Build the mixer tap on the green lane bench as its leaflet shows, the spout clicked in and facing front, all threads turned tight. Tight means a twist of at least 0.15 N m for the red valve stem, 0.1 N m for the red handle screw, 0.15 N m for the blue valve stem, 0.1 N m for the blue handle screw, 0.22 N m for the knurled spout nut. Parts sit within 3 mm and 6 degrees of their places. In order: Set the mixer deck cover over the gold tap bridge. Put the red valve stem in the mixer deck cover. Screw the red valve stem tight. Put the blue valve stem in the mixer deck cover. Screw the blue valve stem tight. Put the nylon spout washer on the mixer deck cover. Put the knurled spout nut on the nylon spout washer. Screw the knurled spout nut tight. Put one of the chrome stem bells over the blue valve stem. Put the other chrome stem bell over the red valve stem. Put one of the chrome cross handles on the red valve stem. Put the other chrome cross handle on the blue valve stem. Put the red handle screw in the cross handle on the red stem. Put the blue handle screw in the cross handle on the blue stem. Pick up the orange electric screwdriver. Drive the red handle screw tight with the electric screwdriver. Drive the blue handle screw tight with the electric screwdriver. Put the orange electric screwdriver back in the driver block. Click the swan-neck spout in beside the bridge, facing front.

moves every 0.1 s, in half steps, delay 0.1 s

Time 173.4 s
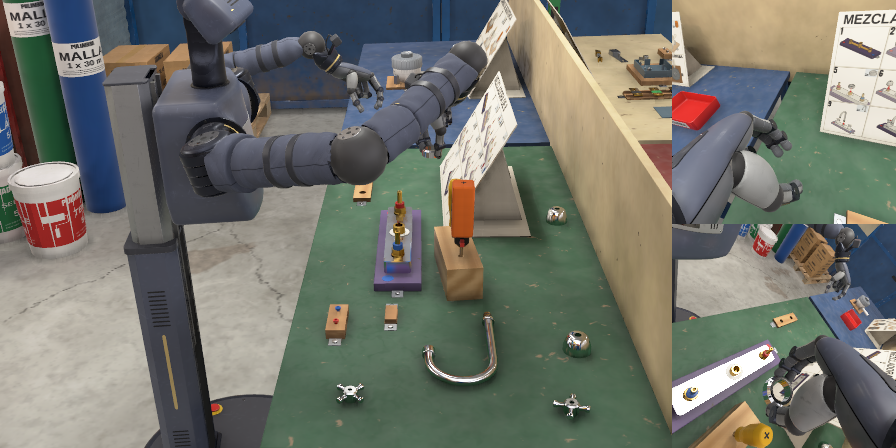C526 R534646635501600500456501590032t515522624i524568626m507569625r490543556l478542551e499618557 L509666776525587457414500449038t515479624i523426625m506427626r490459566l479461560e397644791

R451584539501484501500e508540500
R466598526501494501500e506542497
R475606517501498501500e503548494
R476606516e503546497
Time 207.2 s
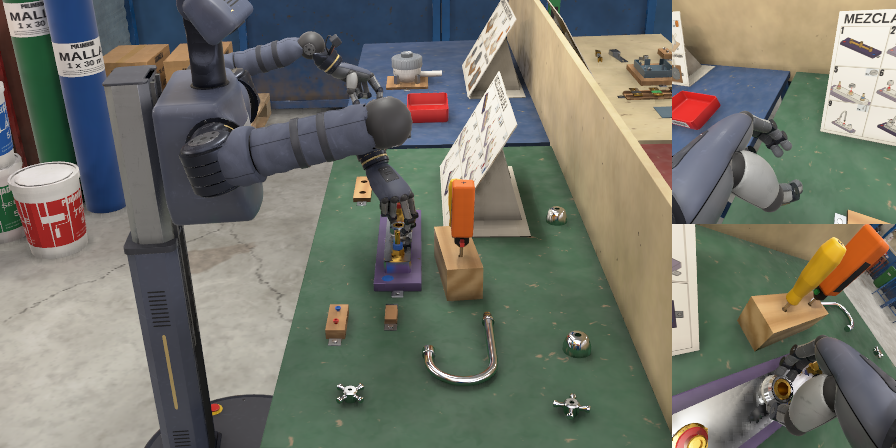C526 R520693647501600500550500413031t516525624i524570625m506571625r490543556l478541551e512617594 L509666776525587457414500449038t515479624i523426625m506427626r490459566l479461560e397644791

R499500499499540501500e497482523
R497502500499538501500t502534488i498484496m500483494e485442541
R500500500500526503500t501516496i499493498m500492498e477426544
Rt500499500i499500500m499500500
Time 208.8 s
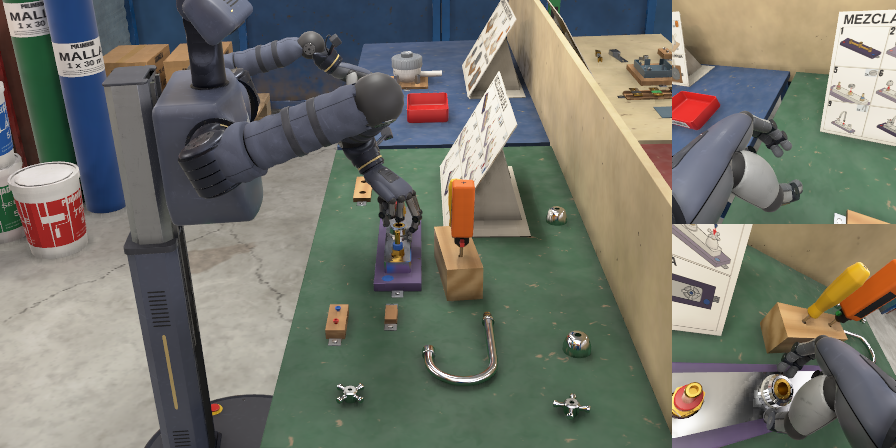C526 R520693647500600499584500446048t515515624i524578625m507578625r490540565l478540557e509606594 L509666776525587457414500449038t515479624i523426625m506427626r490459566l479461560e397644791

R499500499501396499500e475490406
R499500499501396499500l501500501
R499500499500396500500e459496402
R500500497500396500500
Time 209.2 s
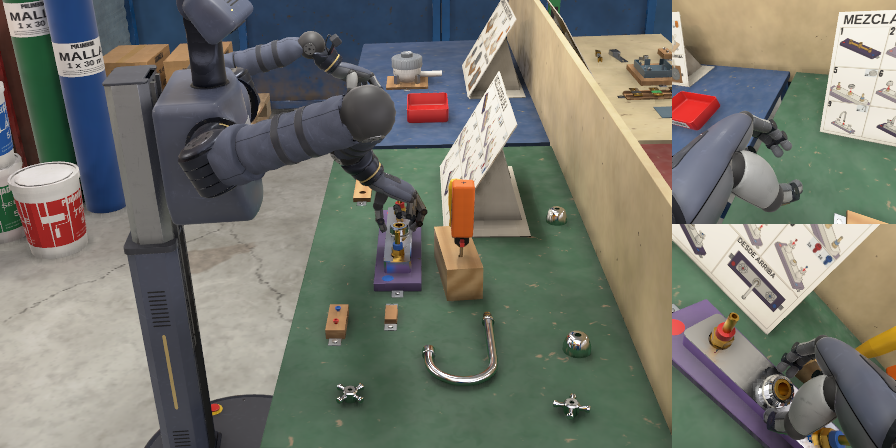C526 R519693647500600500598500521048t515515624i524578625m507578625r490540566l478540559e504606574 L509666776525587457414500449038t515479624i523426625m506427626r490459566l479461560e397644791

R500500497501400501500l500499501e457480436
R499500499501406501500
R501498501501422501500e475436517
R504496501503450500500
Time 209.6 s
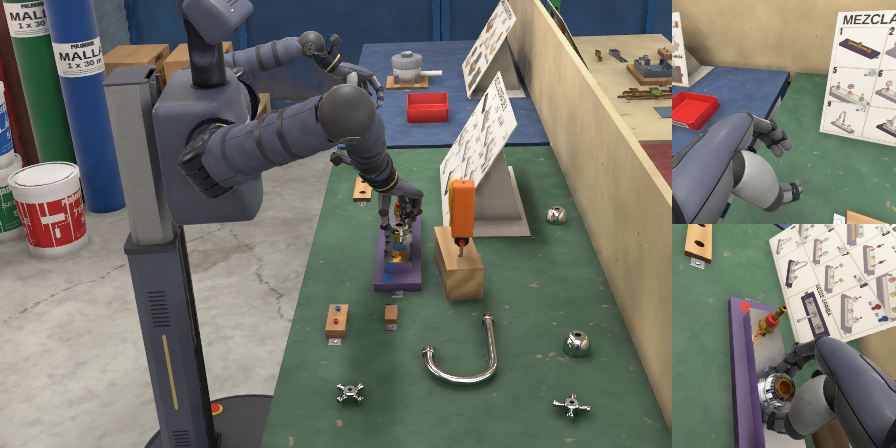C526 R519694646500600499559501580048t515515624i524578625m507578625r490540566l478539560e495601561 L509666775525587457414500449038t515479624i523426625m506427626r490459566l479461560e397644791

R506496500503472500500
R503500497501480501500e495468531
R503500497500482500500e500488514
R503500500500482500500e504514490
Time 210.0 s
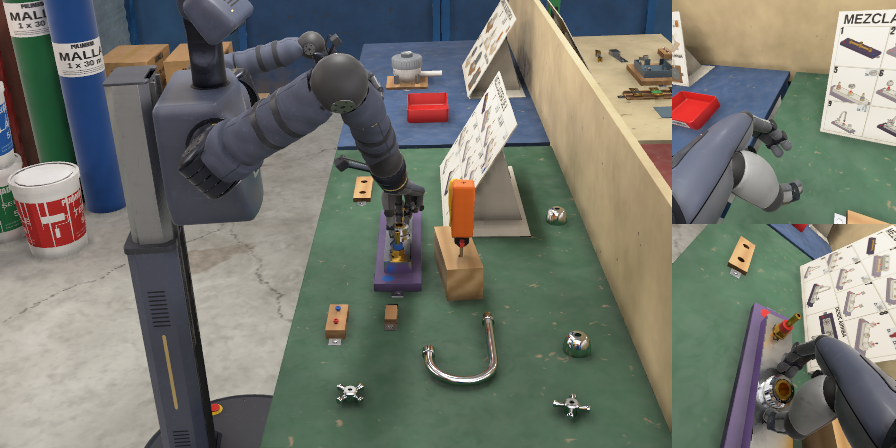C526 R519693646500600500540500592048t515515624i524578625m507578625r490540566l478539560e493591568 L509666776525587457414500449038t515479624i523426625m506427626r490459566l479461560e397644791

R500500500500480500500
R499500499500480500500
R500500497500480500500
R500500500500480500500
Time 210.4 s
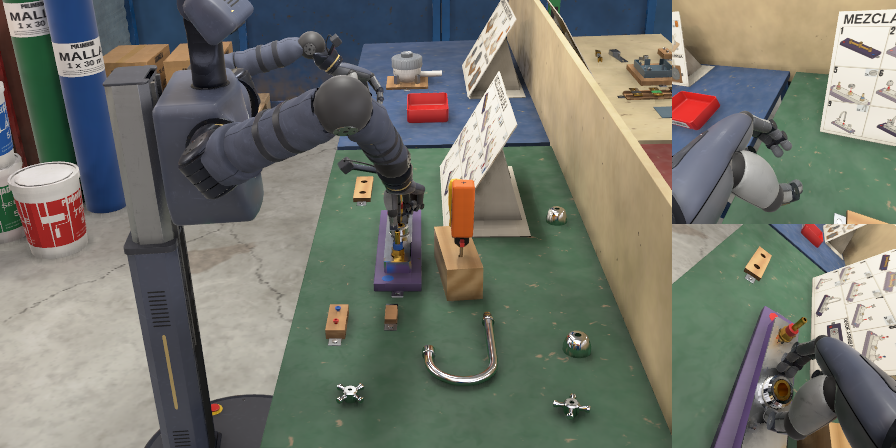C526 R519693646500600500526500596048t515515624i524578625m507578625r490540566l478539560e494598562 L509666776525587457414500449038t515479624i523426625m506427626r490459566l479461560e397644791

R500500500500476500500e507568462
R500500500500456500500e511604457
R501502499500434500500e518622473
R503502497500420500500
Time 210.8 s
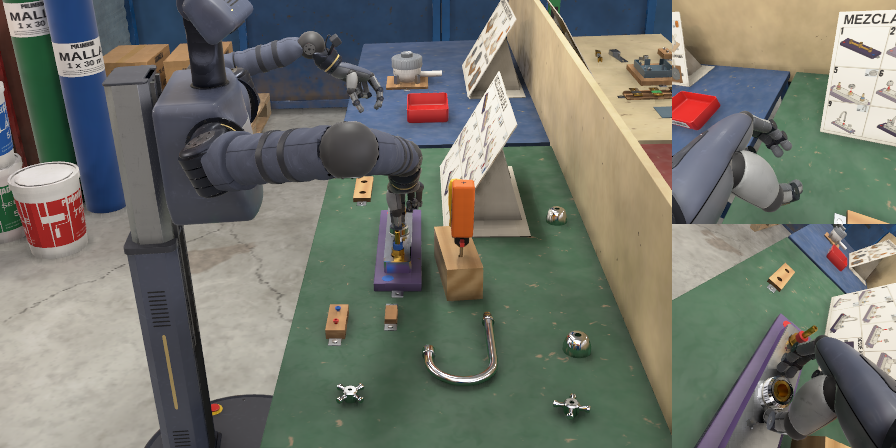C526 R519693646500600500500500600048t515515624i524578625m507578625r490540566l478539560e496614554 L509666776525587457414500449038t515479624i523426625m506427626r490459566l479461560e397644791

R501500499500408500500
R500498503501414501500
R500498503501450501500
R500500500500484500500
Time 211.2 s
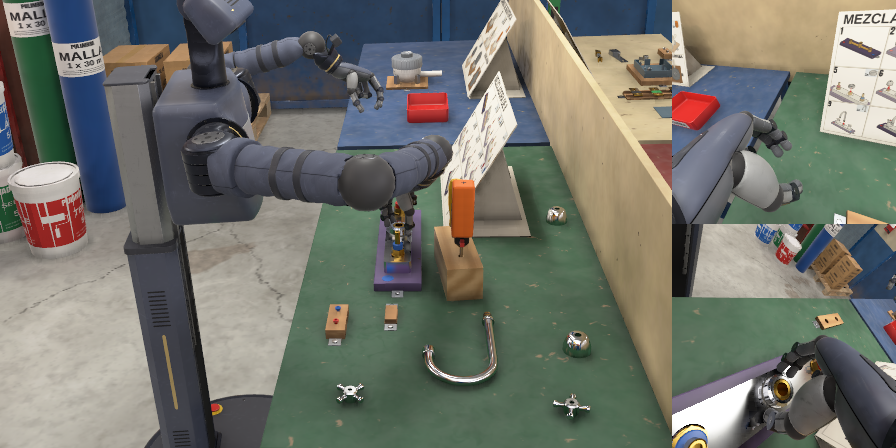C526 R520693646499600501443499582048t515515624i524578625m507578625r490540566l478539560e502630558 L509666776525587457414500449038t515479624i523426625m506427626r490459566l479461560e397644791

hold
hold
Rt500501500i500499500m500499500
Rt500509499i500496500m500496499l501501499
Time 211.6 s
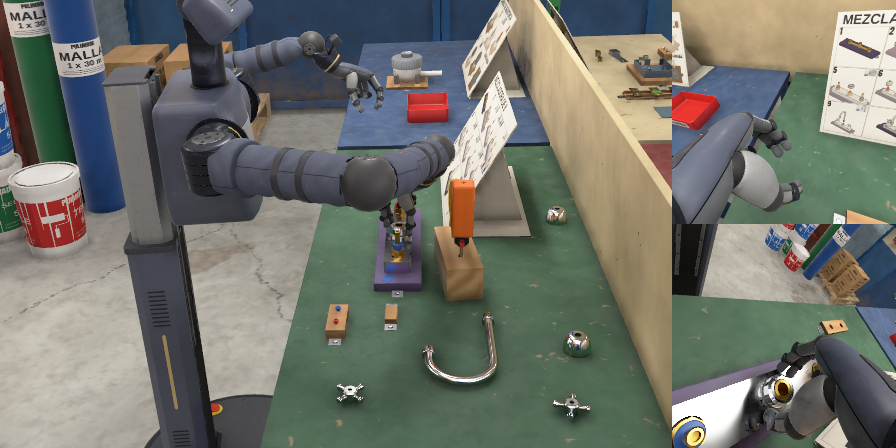C526 R520693646500600500441499581048t515515624i524578625m507578625r490540566l478539560e503631559 L509666776525587457414500449038t515479624i523426625m506427626r490459566l479461560e397644791

Rt500502500i500499500m500499500l501500500
Rt500507500i500497500m500497500
Rt501519496i499490498m499490498r500500498l500500498
Rt500502500i500499500m500499500r500499500l500501500
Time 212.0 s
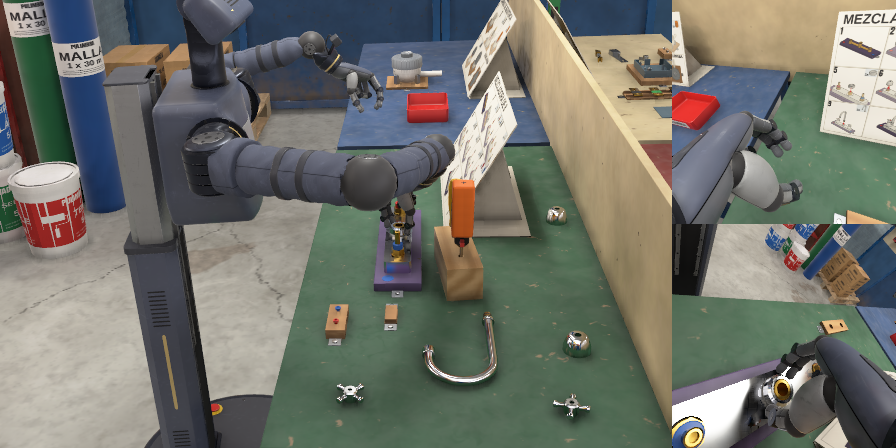C526 R520693646500600500441499581039t515521624i524575625m506575625r490540566l479539559e503631559 L509666776525587457414500449038t515479624i523426625m506427626r490459566l479461560e397644791

Rt501511498i500495500m500495499r500500498l500501499
Rt502525493i499489498m500489497r500500497l500501498
Rt504537486i498482495m499482494
R499500501500502500500i498484495r500500497l501500498
R499500501t504538484i498481494m500481493r500500497l501501498
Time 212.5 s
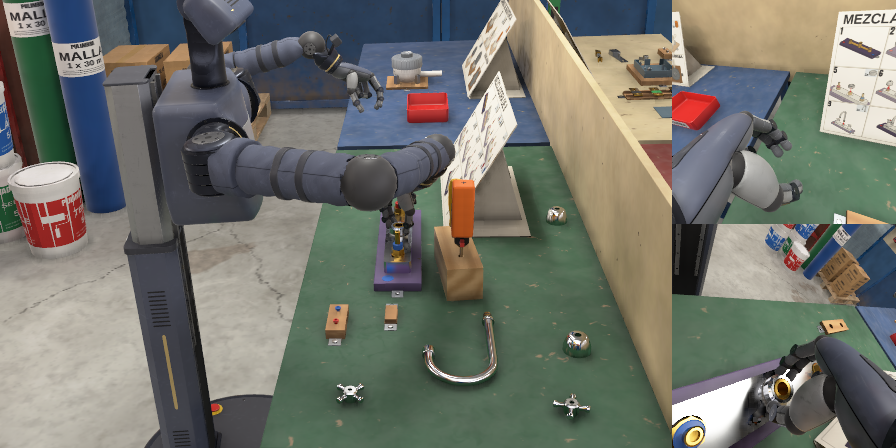C526 R520693646500600500441500581032t516524624i524570625m506571625r490540563l478540557e503631559 L509666776525587457414500449038t515479624i523426625m506427626r490459566l479461560e397644791

Rm500481493l501501498
R499500501500510500500r500500497l500500498
R499500501500532500500r500501497l500500498
R499500501500554500500e477478466
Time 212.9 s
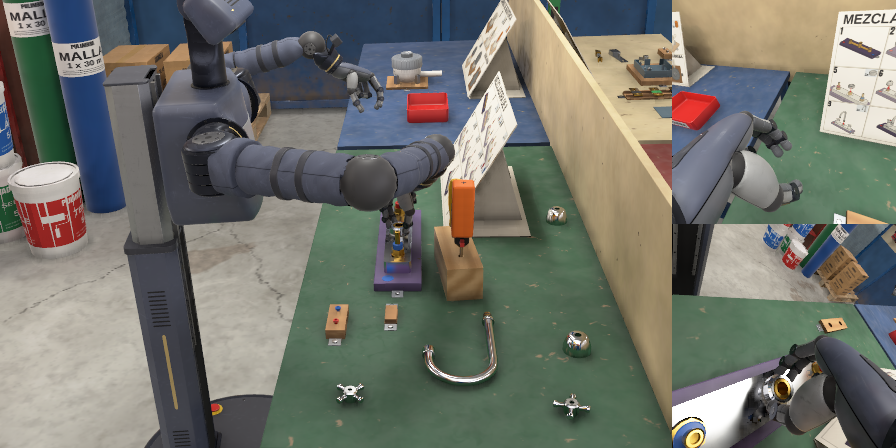C526 R520693646500600500444500583031t516525624i524570625m506571624r490540560l479541554e502630559 L509666776525587457414500449038t515479624i523426625m506427626r490459566l479461560e397644791

R499500501500574500500r500501498l500501498
R499500501500582500500e470450468
R499500501501572499500e476436485
R499500501500560500500r499501499l500500499
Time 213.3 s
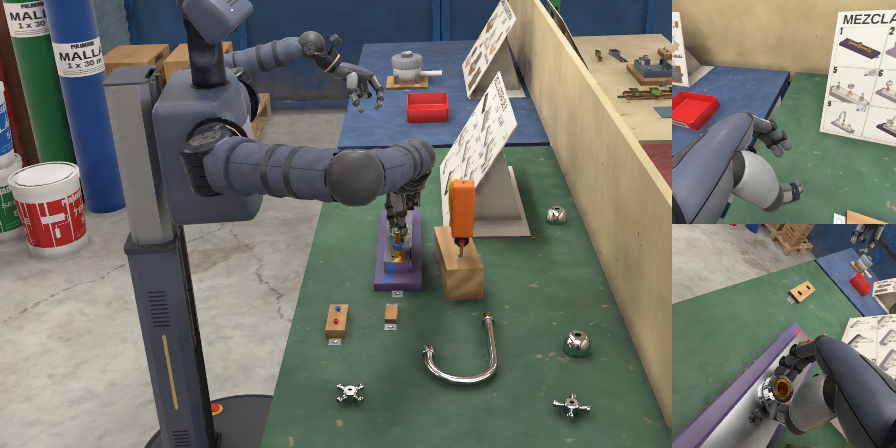C526 R520693646500600500490500600031t516525624i524570625m506571625r490541557l478542552e497623552 L509666776525587457414500449038t515479624i523426625m506427626r490459566l479461560e397644791

R499500501500554500500
R499500501500552500500e494464509
R499502501500552500500e498508493
R499502501500554500500e503544483
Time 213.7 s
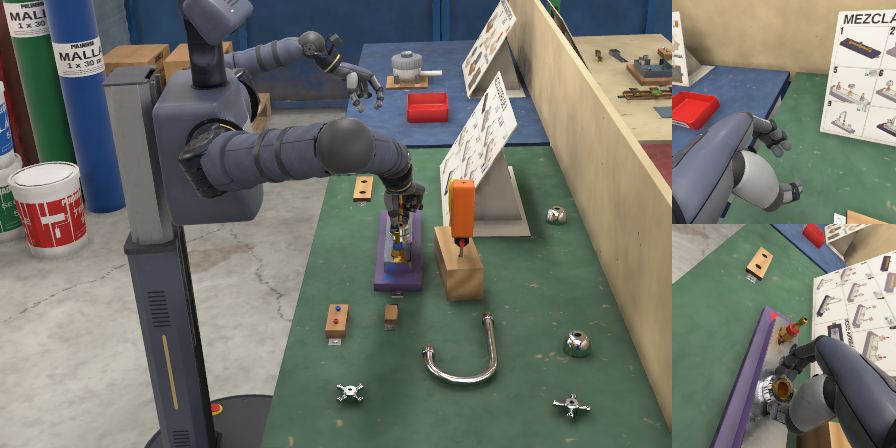C526 R519693646500600500531500595031t515525624i524570625m505571625r490542556l478542551e494612553 L509666776525587457414500449038t515479624i523426625m506427626r490459566l479461560e397644791

R500500500500556500500e507560487
R501502501500566500500
R501502501500580500500
R501500501500592500500e540520553
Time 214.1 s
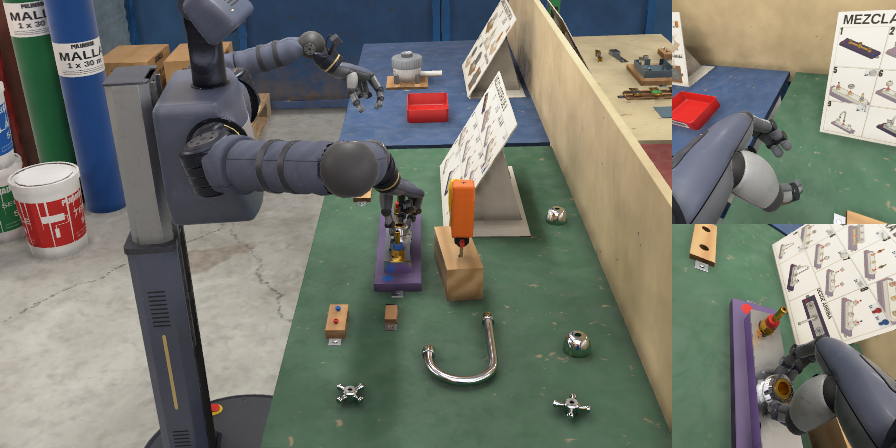C526 R519693646500600500568500574031t514525624i524570625m505571625r490542556l478542551e496621551 L509666776525587457414500449038t515479624i523426625m506427626r490459566l479461560e397644791

R501500501500598500500
R501500501499600501500e552510593
R503500500497602500500
R503500500497602500500e542514603
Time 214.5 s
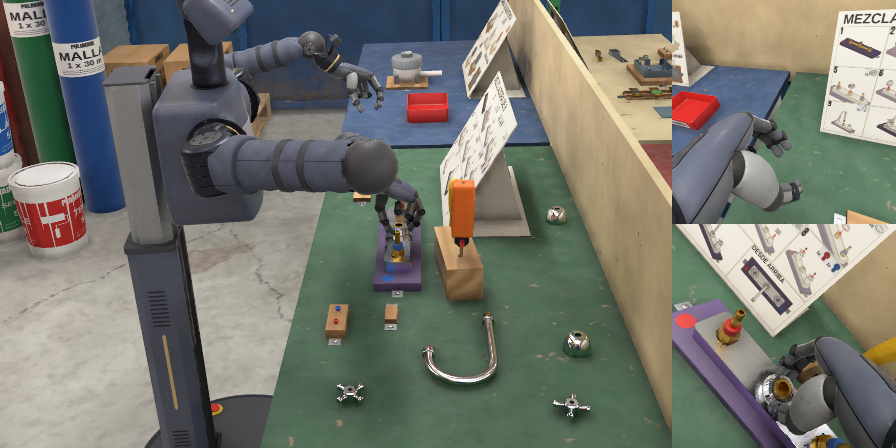C526 R519693647500600501599500513031t514525624i524570625m505571625r490542556l478542551e505625565 L509666776525587457414500449038t515479624i523426625m506427626r490459566l479461560e397644791

R501502501497602500500e531484608
R501502499497602500500e517444609
R501500499497602500500e507442596
R501500499499592501500
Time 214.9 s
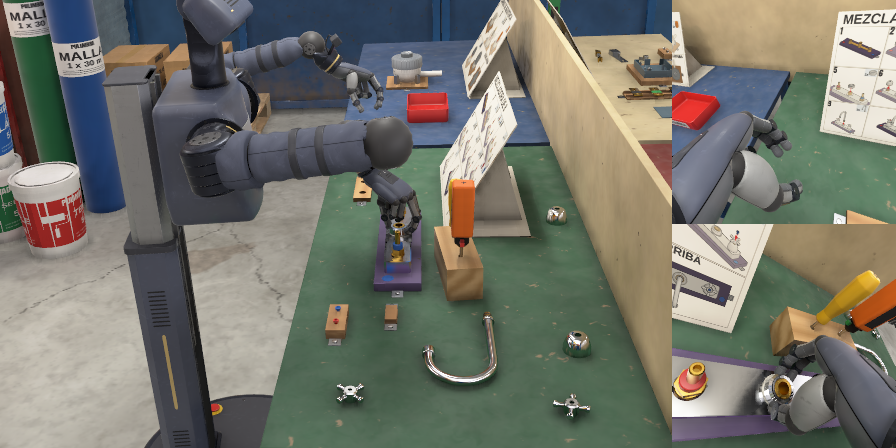C526 R520693647501600501582500443031t514525624i524570625m505571625r490542556l478542551e512620586 L509666776525587458414500449038t515479624i523426625m506427626r490459566l479461560e397644791

R501500499499572501500e505504538
R500500497500556503500e499490533
R499500499497548503500e493464535
R499500499497542503500t504526492i498488497m500487496r500501500e479426550
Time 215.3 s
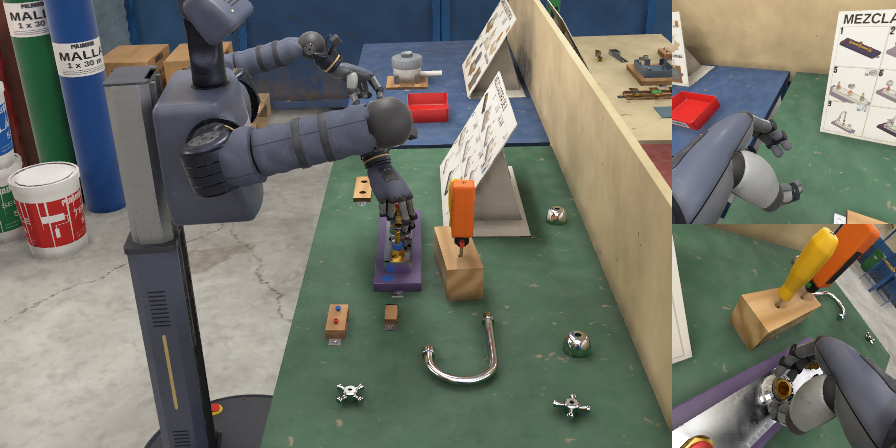C526 R520693647501600501540500408031t514525624i524569625m505571625r490542556l478542551e512617597 L509666776525587457414500449038t515479624i523426625m506427626r490459566l479461560e397644791

R500500497499524501500t501506499i499497500m500497500r500501500e479436538
R499500499500506500500t500499500i500501500m500501500r500499500
R499500499501498501500t500498500i500502500m500502500r500499500
R501502499501496501500t499497500i500503500m500503500
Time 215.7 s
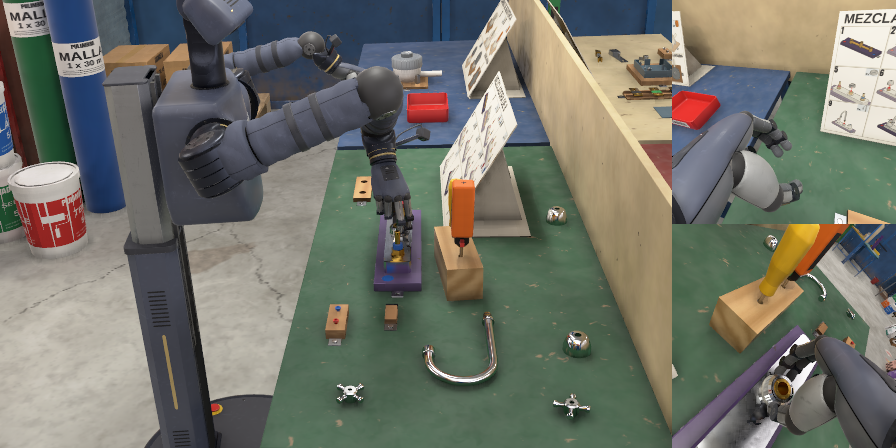C526 R520693647501600499522499402034t515523624i525571625m505572625r490542556l478542551e509606604 L509666776525587457414500449038t515479624i523426625m506427626r490459566l479461560e397644791

R500500500t500494500i500505500m500505500r500500501l500500501
R497500500499496501500t500491500i500507500m500507500r500500503l500499504
Rt501494500i499504500m501503500r500499503l500499503
R500500500500484500500t501498500r500499507l501498505
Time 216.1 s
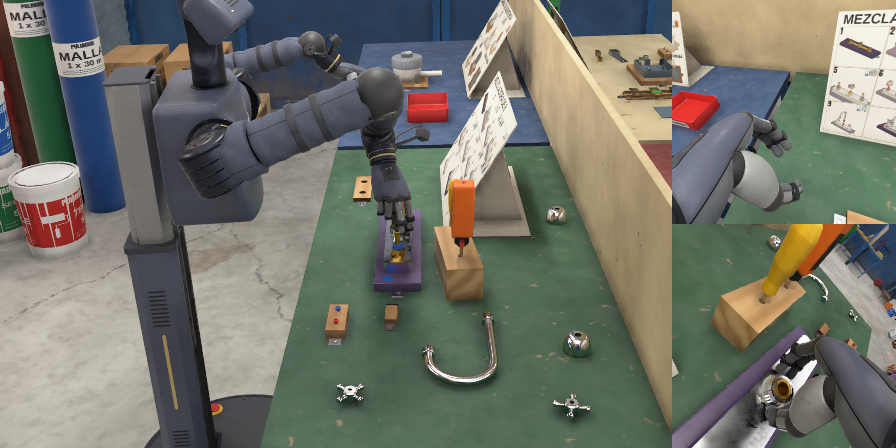C526 R520693647500600500524500403045t514517624i525576625m505578625r490541557l478541552e509606604 L509666776525587457414500449038t515479624i523426625m506427626r490459566l479461560e397644791

R501500499500444500500r500499505l501500503
R499500499500408500500r500500504l500501503e498492459
R497498500500394500500r500500502l500500502e505516429
R499500499501394499500r500500502
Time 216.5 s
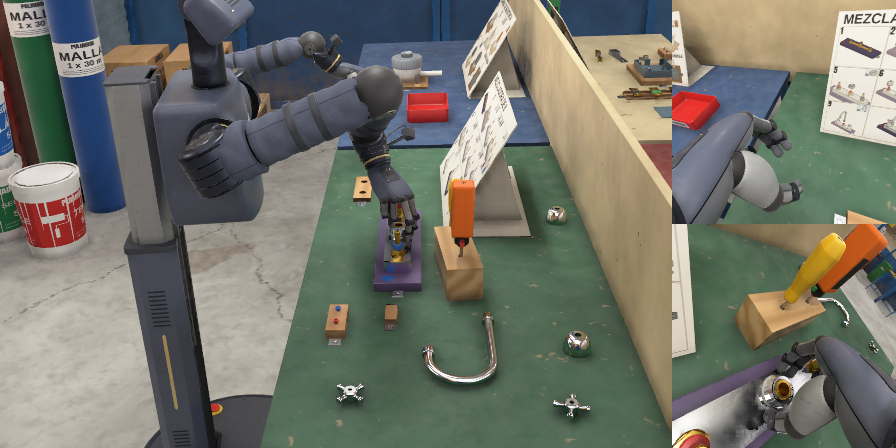C526 R520694647500600499558500419048t515515624i524578625m506578625r490540564l478540557e509605599 L509666776525587457414500449038t515479624i523426625m506427626r490459566l479461560e397644791

R501500499501394499500r500500502
R499500499500394500500l501500501
R497498500500392500500l501500501
R499498499501392501500e458494394
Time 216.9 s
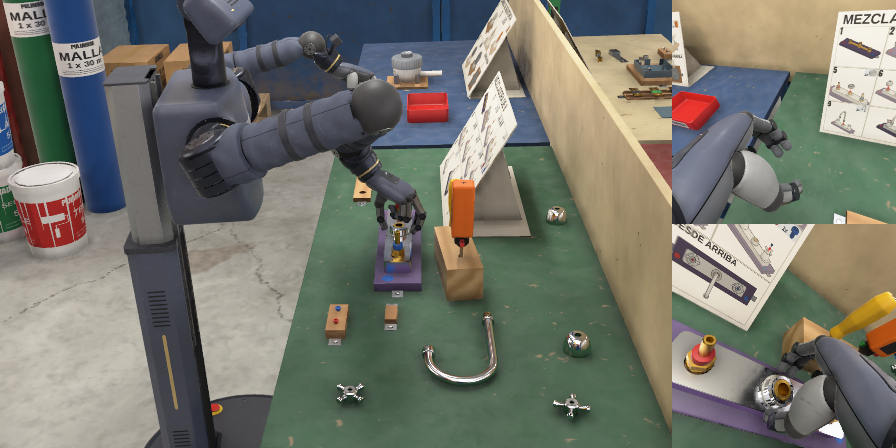C526 R520694647500600499599500485048t515515624i524578625m506578625r490540566l478540559e507606581 L509666776525587457414500449038t515479624i523426625m506427626r490459566l479461560e397644791

R500500497501392501500l500499501
R500500497503396500500e454486424
R500500497503406500500
R500500500501416501500e472436512
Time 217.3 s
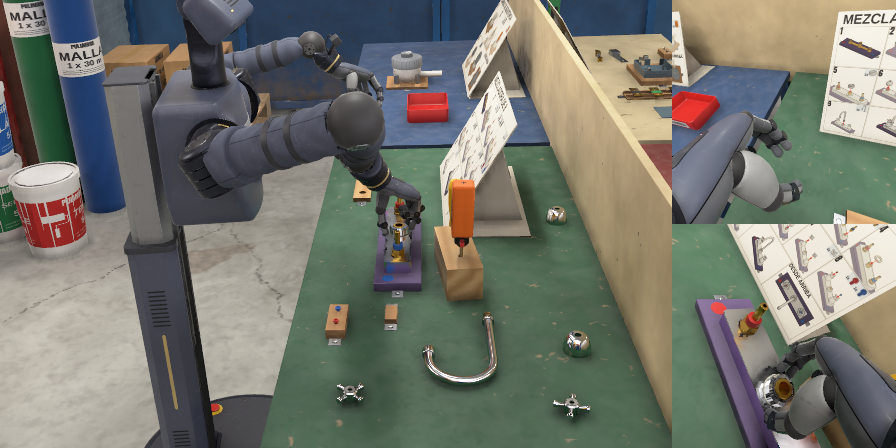C526 R519694646500600499580500560048t515515624i524578625m506578625r490540566l479539560e497604562 L509666775525587457414500449038t515479624i523426625m506427626r490459566l479461560e397644791

R501498501501434501500e481422548
R506496500501460501500e489440548
R507498498500476500500e496474524
R504500499501480499500e501504499
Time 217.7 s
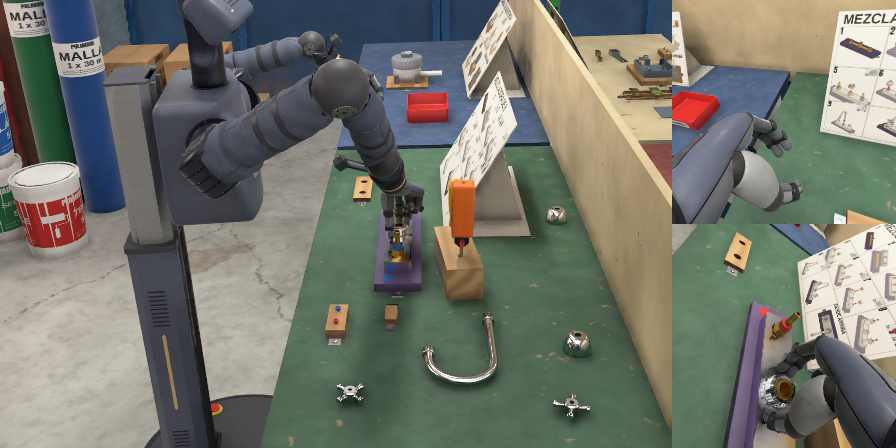C526 R519694646500600500542500591048t515515624i524578625m506578625r490540566l478539560e493591568 L509666776525587457414500449038t515479624i523426625m506427626r490459566l479461560e397644791

R501500499501480499500
R500500497500480500500
R499500499500480500500
R500500500500480500500e506566456
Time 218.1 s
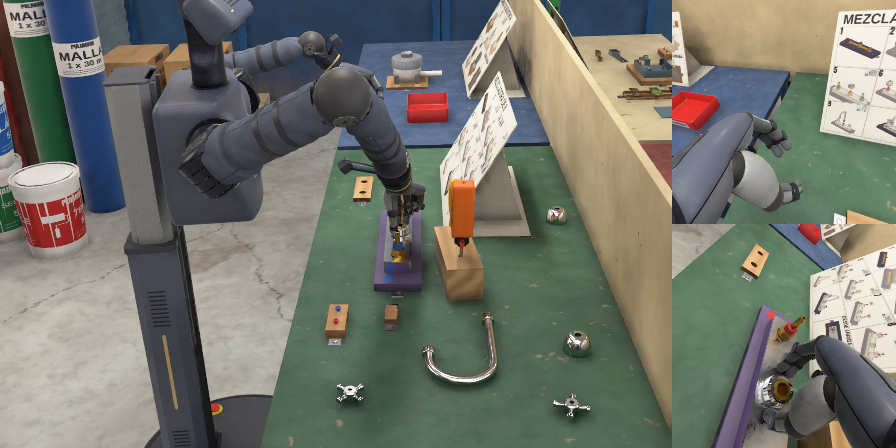C526 R520693646500600500528500596048t515515624i524578625m506578625r490540566l478539560e494597563 L509666776525587457414500449038t515479624i523426625m506427626r490459566l479461560e397644791

R500500500500480500500
R500500500500480500500
R500500500500478500500e505552477
R500500500500456500500e511590474
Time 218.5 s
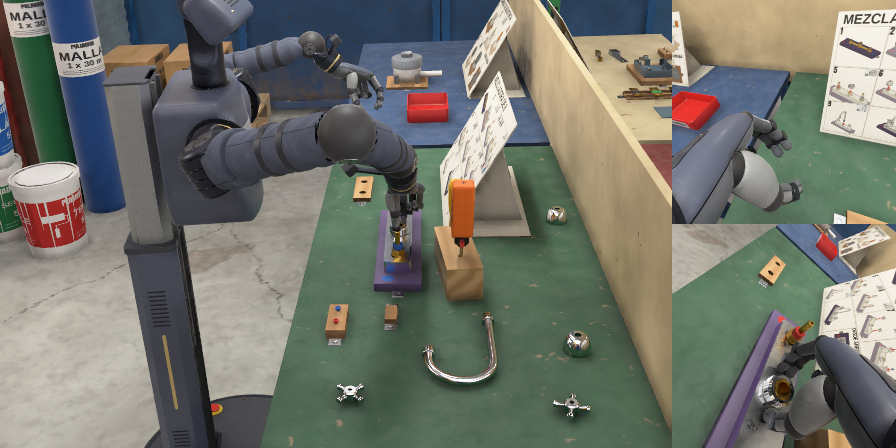C526 R520693646500600500514500599048t515515624i524578625m506578625r490540566l478539560e495609556 L509666776525587457414500449038t515479624i523426625m506427626r490459566l479461560e397644791

R501500499500430500500e518606487
R501500496501430501500
R500500500501460501500
hold
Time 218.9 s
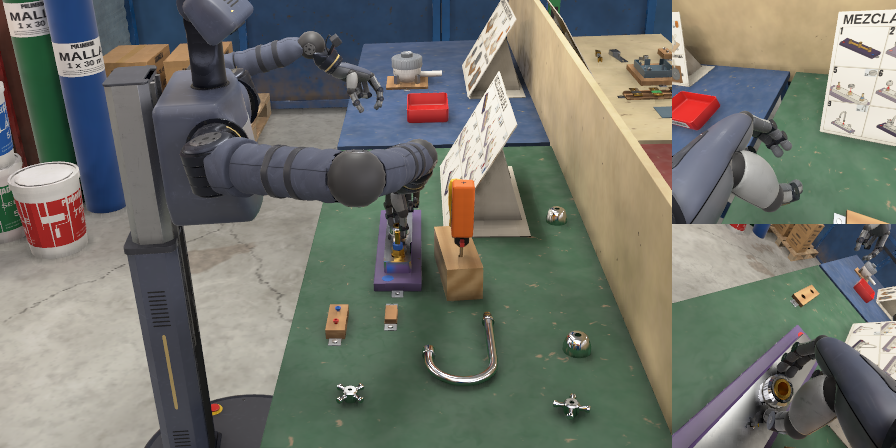C526 R520693646500600500473500596048t515515624i524578625m506578625r490540566l478539560e498627553 L509666775525587457414500449038t515479624i523426625m506427626r490459566l479461560e397644791

hold
hold
Rt500501500
Rt500510499i500496500m500495499r500500499l501500499
